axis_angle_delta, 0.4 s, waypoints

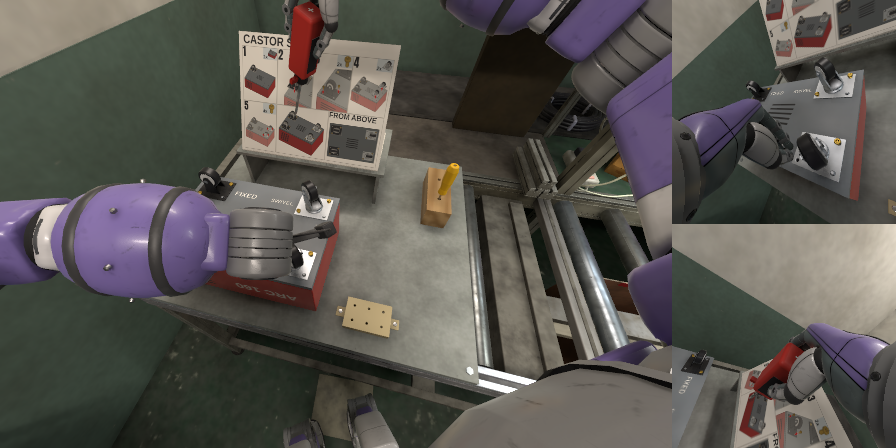R 615 -122 468, 27 22 -94, 72 60 35, 35, tips 18 20 125, 24 71 125, 7 70 125, -10 44 56. L 357 28 207, 0 1 -100, -97 -25 0, 1, tips 16 -39 124, 22 -52 125, 4 -57 126, -13 -48 122. Base. Head -17 53. Camera 89 -21 635, 57 -17 -80, -28 -96 0

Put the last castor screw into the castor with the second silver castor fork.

right position: 0.0 0.0 0.0; rotation: 0.41 0.91 0.11 0.1; gripper: 2.1; thumb: 0.2 4.1 -1.6; index: -0.2 -2.0 -0.6; middle: -0.2 -1.8 -0.7; ring: 0.0 0.0 0.0
left position: -0.1 0.0 -2.6; rotation: 0.04 -0.55 -0.84 0.2; gripper: 0.0; thumb: 0.0 -0.5 -0.1; index: 0.0 0.1 0.0; middle: 0.0 0.4 -0.2; ring: 0.0 0.0 0.0
base: 0.0 0.0 0.0
head: 0.1 0.0
